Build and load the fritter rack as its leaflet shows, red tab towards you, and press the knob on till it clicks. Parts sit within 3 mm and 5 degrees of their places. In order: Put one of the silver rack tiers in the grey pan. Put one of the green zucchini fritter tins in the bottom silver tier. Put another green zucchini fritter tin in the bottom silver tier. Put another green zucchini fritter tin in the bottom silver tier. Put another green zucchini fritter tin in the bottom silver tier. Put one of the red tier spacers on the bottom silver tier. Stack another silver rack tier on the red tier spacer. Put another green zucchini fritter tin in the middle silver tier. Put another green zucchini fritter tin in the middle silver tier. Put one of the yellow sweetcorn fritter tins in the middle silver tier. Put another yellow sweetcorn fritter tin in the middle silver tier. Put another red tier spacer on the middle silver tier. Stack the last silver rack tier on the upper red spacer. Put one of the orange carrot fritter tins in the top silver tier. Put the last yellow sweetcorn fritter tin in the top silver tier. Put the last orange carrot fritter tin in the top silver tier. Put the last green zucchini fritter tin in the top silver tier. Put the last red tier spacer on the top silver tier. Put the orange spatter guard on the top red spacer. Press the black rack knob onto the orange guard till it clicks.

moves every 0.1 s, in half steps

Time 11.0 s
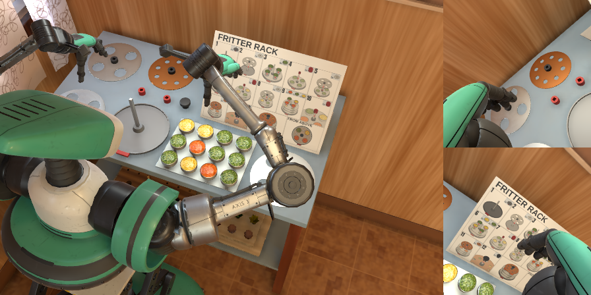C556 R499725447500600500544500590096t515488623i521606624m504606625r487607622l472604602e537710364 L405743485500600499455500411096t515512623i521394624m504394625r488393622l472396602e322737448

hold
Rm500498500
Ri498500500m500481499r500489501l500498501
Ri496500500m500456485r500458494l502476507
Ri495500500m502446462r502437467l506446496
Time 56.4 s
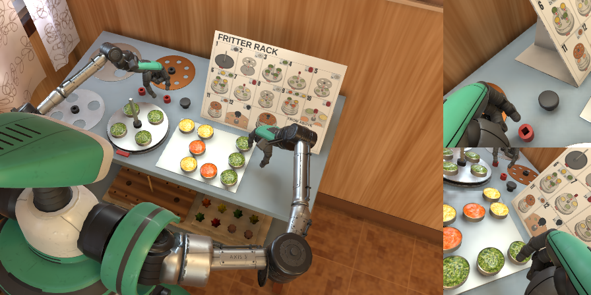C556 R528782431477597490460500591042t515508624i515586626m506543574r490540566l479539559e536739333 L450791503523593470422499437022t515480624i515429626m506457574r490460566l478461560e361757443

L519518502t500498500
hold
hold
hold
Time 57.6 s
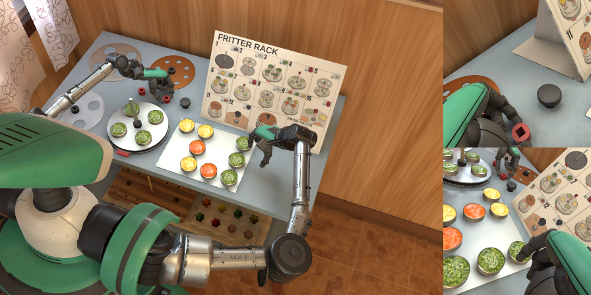C556 R528782431477597490460500591042t515508624i515586626m506543574r490540566l479539559e536739333 L452801504526591469423500437012t515473624i515435625m506457574r490460566l479461559e365760442

Lt500490497i501509497m500500497r500500497l500500498
Lt501487497i502512496l501500497
Lt501489497m500500497r500500497
Lt501488497i501511497m500500497r500500497l501500497
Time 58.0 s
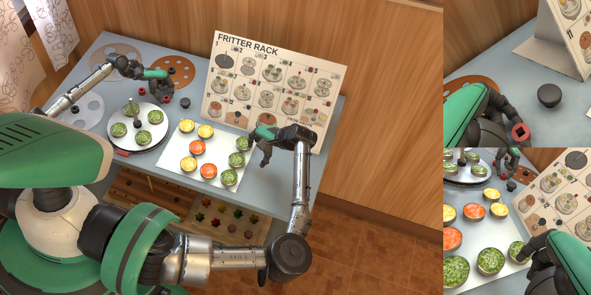C556 R528782431477597490460500591042t515508624i515586626m506543574r490540566l479539559e536739333 L452801504526591469423500437010t515471623i516437624m506457571r490460563l479461557e365760442

Lm500500497r500500497
L498498499m500500497r500500497l500500498
Lm500500497r500500497l500500498
hold
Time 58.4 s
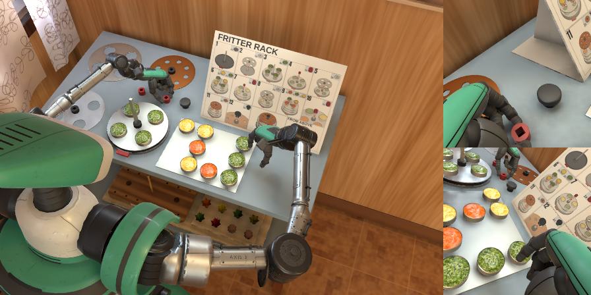C556 R528782431477597490460500591042t515508624i515586626m506543574r490540566l479539559e536739333 L452801504526591469423500437010t515471624i515436625m507457567r490460559l479461554e365760442

Lm500500497r500499498l500499498
hold
L497488497
L494466492500498500500m500499498r499499499l500499499
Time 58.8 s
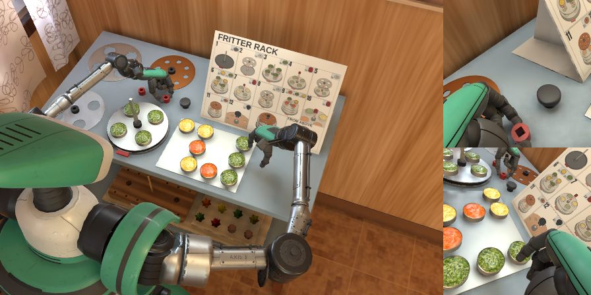C556 R528782431477597490460500591042t515508624i515586626m506543574r490540566l479539559e536739333 L452800503526591469423500436010t515471624i515436625m507457564r491459557l479460552e365760442

L483444483500494500500
L470430467500490500500
L460422457500488500500m500499500r500498499l500499499e423492496
L457418452500488500500e424484494
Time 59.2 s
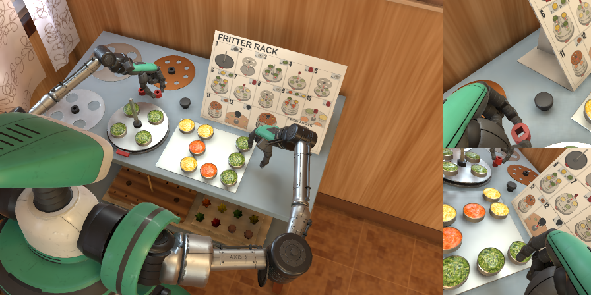C556 R528782431477597490460500591042t515508624i515586626m506543574r490540566l479539559e536739334 L446785497528592471428501431010t515471624i515436625m507455563r490457556l478459551e353759441

L461416450500486500500
L464414449498486499500
L467416449497488500500
L468414448497488500500
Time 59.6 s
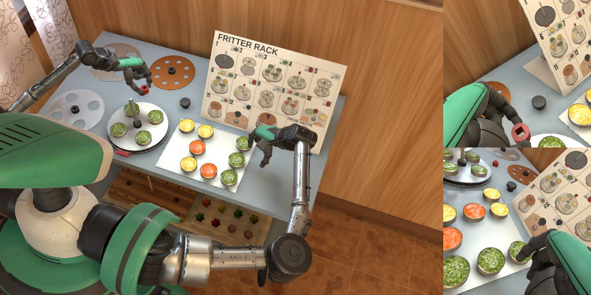C556 R528782431477597490460500591042t515508624i515586626m506543574r490540566l479539559e536739333 L439768486531592474435501424010t515471623i515436625m507455563r490457556l478458550e341755440

L467422442499488502500
L463440435500488500500
L463470438500490500500
L473496454497492500500
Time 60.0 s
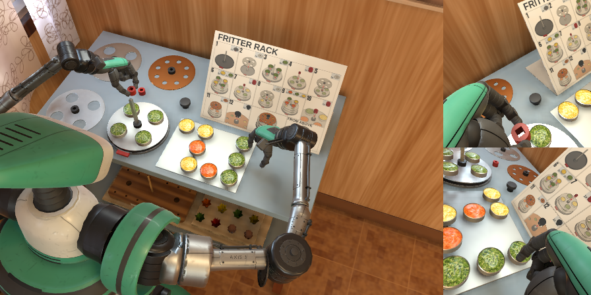C556 R528782431477597490460500591042t515508624i515586626m506543574r490540566l479539559e536739334 L432758474533592478441501419010t515471623i515436625m507455563r490457556l478458550e331751437

L486510473497496500500
hold
L498502499
hold
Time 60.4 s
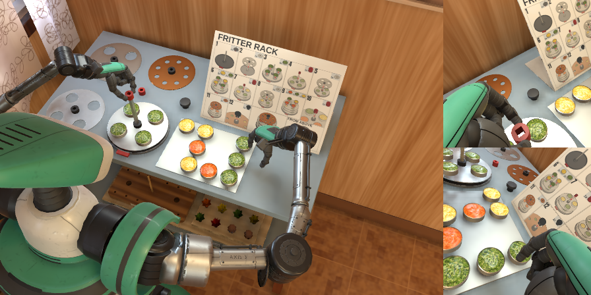C556 R528782431477597490460500591042t515508624i515586626m506543574r490540566l479539559e536739333 L430760472533591477442500418010t515471623i515436625m507455563r490457556l478458550e328751435

hold
L500502500
L500508500
L500512503
L500512503498500499500
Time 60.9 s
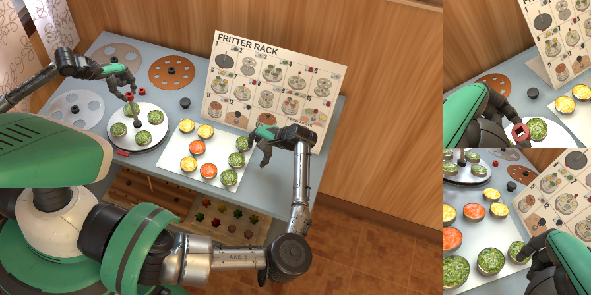C556 R528782431477597490460500591042t515508624i515586626m506543574r490540566l479539559e536739333 L430761472533591477442500419010t515471623i515436625m507455563r490457556l478458550e327751435

L502510501
L500510500
L498510499
hold
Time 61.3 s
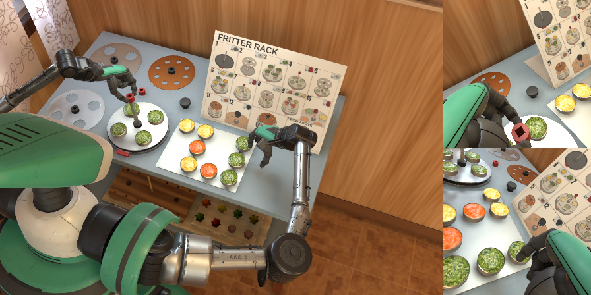C556 R528782431477597490460500591042t515508624i515586626m506543574r490540566l479539559e536739333 L430763472534591476442500418010t515471623i515436625m507455563r490457556l478458550e327752434

L500500500
hold
hold
L500524500
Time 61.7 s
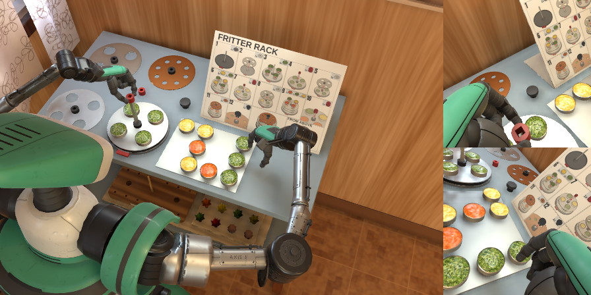C556 R528782431477597490460500591042t515508624i515586626m506543574r490540566l479539559e536739333 L431764472534591476442500418010t515471624i515436625m507455563r490457556l478458550e327752434

L500550500
L500568500
L500570500
L500570500
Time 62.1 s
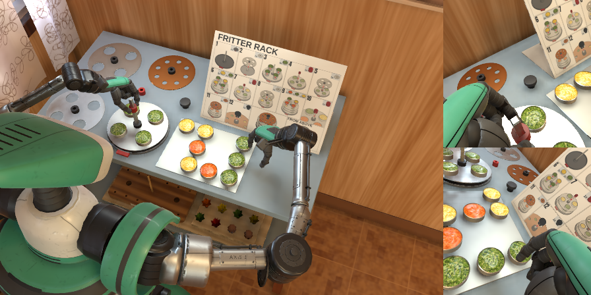C556 R528782431477597490460500591042t515508624i515586626m506543574r490540566l479539559e536739333 L431777472534591476442500419010t515471624i515436625m507455563r490457556l478458550e325755431

L499568502
L500564500e493510489
L500556500
L499540502
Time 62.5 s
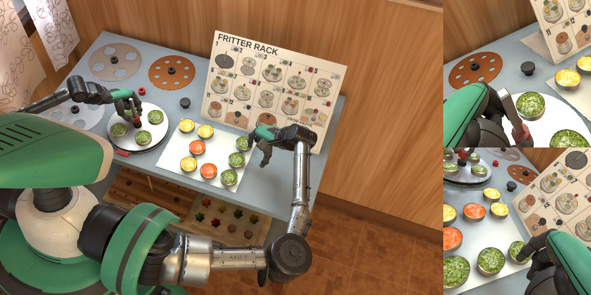C556 R528782431477597490460500591042t515508624i515586626m506543574r490540566l479539559e536739333 L431790472534591476442500419011t515471624i515437625m507455563r490457556l478458550e324758428

L499524502t501491498i502509498
L500510500t500497499i500503499
L500506500t500501500i500499500
Li500498500
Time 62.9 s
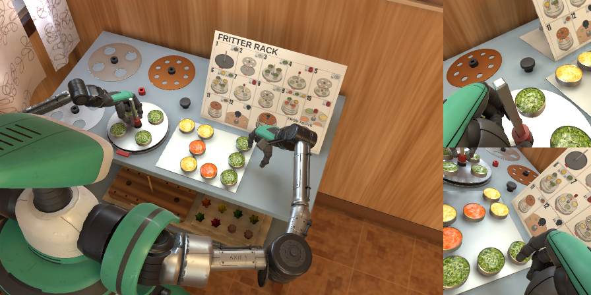C556 R528782431477597490460500591042t515508624i515586626m506543574r490540566l479539559e536739333 L430792472534591476442500418013t515473624i515435625m507455563r490457556l478458550e324759428

Lt500501500i500498500
Lt500502500i500497500
Lt500502500
L500496500t500502500
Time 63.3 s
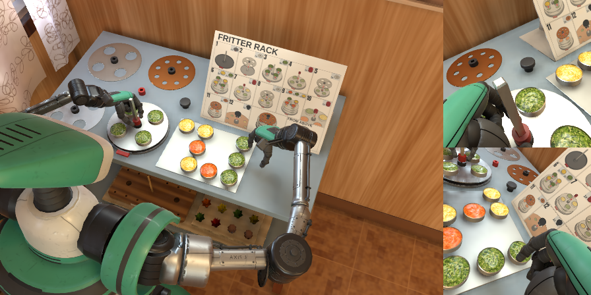C556 R528782431477597490460500591042t515508624i515586626m506543574r490540566l479539559e536739333 L430792472534591476442500418016t515475624i515432625m507455563r490457556l478458550e324759428

L493478502i500498500m500501505r500502504l500501503
L481464505t500503500i500496500m500501506r500501503
L450470510500502500500m500500506r500502506l501502506
L422486516500504500500m500500506r500500504l501501503
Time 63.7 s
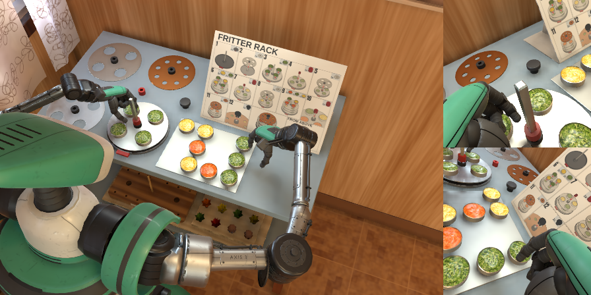C556 R528782431477597490460500591042t515508624i515586626m506543574r490540566l479539559e536739333 L424787474533591476442500419020t515478624i515429625m507456570r490459561l478460555e320755427

L402498525500504500500i500499501r500500504
L396504528500504500500t500501501m499501503r500500502l500500502
L397506534499504502500r500500502l500500503
L398504538499504502500m500500501r500500502l500500502
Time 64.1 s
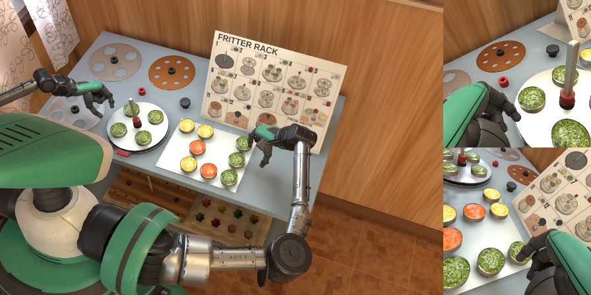C556 R528782431477597490460500591042t515508624i515586626m506543574r490540566l479539559e536739333 L403788480532591475440500420022t515479625i515428626m506457574r490459564l478461558e307741421

L399504541500504500500l500500502
L397508540r500501501
L398510538500504500500r500501501
L405512536
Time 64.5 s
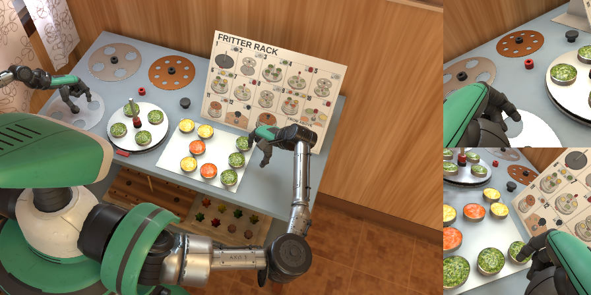C556 R528782431477597490460500591042t515508624i515586626m506543574r490540566l479539559e536739333 L382790489532591475438500422022t515479625i515428626m506456574r490460566l478461560e302727417

L427516528
L452520517500502500500
L476514506
hold
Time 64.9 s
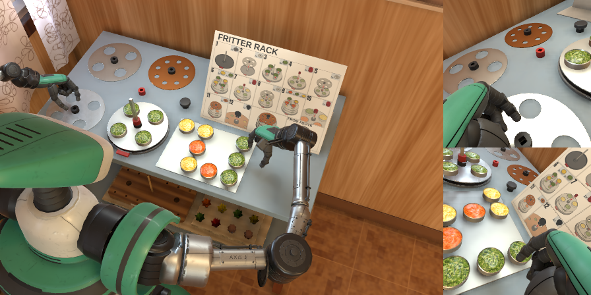C556 R528782431477597490460500591042t515508624i515586626m506543574r490540566l479539559e536739333 L373793492532591475437500422022t515479625i515428626m506456574r490460566l478461560e302724417

hold
L500500500
L500500500
L500502500t500498500i500502500
L499516502t500493499i500507499m500500499r500500499l501500499
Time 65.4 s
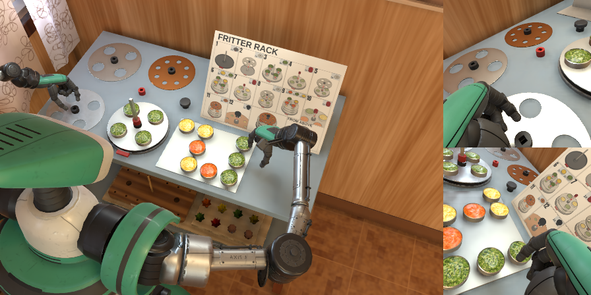C556 R528782431477597490460500591042t515508624i515586626m506543574r490540566l479539559e536739333 L373793492531591475437500422021t515478625i515428626m506456574r490460566l478461560e302725417

L500532503t500498500i499502500m500500501r499500500l501500500
L500538503m500500501r500500501
L500534503t500499500i500502500r500500501
L499522502500500500500t500495500i500507500
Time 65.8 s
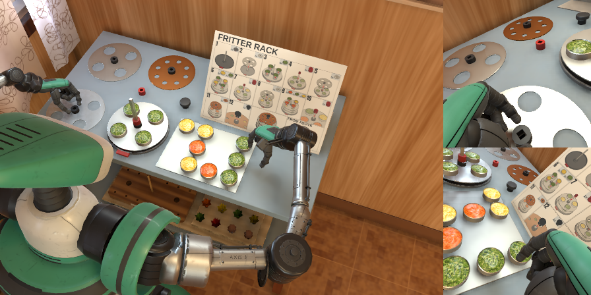C556 R528782431477597490460500591042t515508624i515586626m506543574r490540566l479539559e536739333 L373800493532591475437500422017t515476625i515431626m507456574r490460566l479461560e303732417

L500512500
Lt500498500i500501500
Lt500495499i501507498m500500499r500500499
Lt501489497i502512496m500500497r500500497l500500497
Lt501485496i502516495
